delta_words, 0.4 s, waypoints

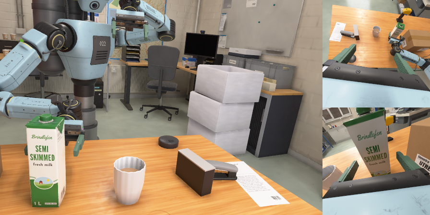R -258 317 585, 10 19 -98, -100 1 -10, 110. L -118 15 970, 14 64 -75, -98 0 -18, 110. Camera 445, 3 29 96, 100 -9 0

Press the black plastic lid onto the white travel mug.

R right 37 up 25 away 67 tipaway 2 ccw 2 tipleft 1 L right 0
